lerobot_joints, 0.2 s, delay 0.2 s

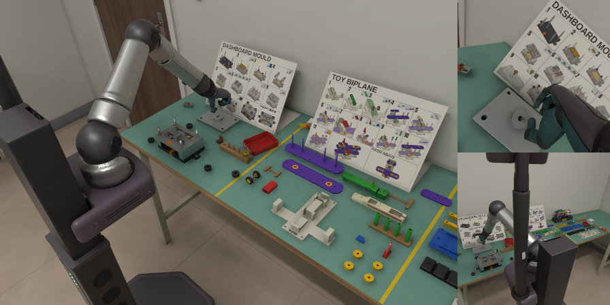R joints -25 62 -10 79 121 2 -106, 688 217 68, 6 6 -100, 98 16 7, 11, tips 18 28 106, 18 66 108, 6 43 75, -10 40 67, -21 39 60. Torso joints 751. Base. Camera -232 -829 941, 52 58 -63, 69 -72 -8
{"j1.pos": -24.8, "j2.pos": 61.6, "j3.pos": -9.6, "j4.pos": 78.7, "j5.pos": 120.9, "j6.pos": 1.6, "j7.pos": -105.5, "grip.pos": 12, "thumb_x.pos": 17.5, "thumb_y.pos": 28.2, "thumb_z.pos": 106.4, "index_x.pos": 17.6, "index_y.pos": 65.5, "index_z.pos": 107.9, "middle_x.pos": 6.1, "middle_y.pos": 43.5, "middle_z.pos": 74.5, "ring_x.pos": -10.0, "ring_y.pos": 40.2, "ring_z.pos": 66.5, "little_x.pos": -21.4, "little_y.pos": 39.0, "little_z.pos": 60.1, "t1.pos": 751.1, "forward.pos": 0.0, "left.pos": 0.0, "turn_left.pos": 0.0}

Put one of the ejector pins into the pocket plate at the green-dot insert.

{"j1.pos": -14.1, "j2.pos": 61.9, "j3.pos": 1.0, "j4.pos": 79.2, "j5.pos": 118.5, "j6.pos": 6.3, "j7.pos": -106.4, "grip.pos": 11, "thumb_x.pos": 18.2, "thumb_y.pos": 28.8, "thumb_z.pos": 106.4, "index_x.pos": 17.6, "index_y.pos": 64.8, "index_z.pos": 107.4, "middle_x.pos": 6.0, "middle_y.pos": 43.6, "middle_z.pos": 74.7, "ring_x.pos": -10.0, "ring_y.pos": 40.2, "ring_z.pos": 66.6, "little_x.pos": -20.9, "little_y.pos": 39.0, "little_z.pos": 59.5, "t1.pos": 751.8, "forward.pos": -0.1, "left.pos": 0.1, "turn_left.pos": 0.0}
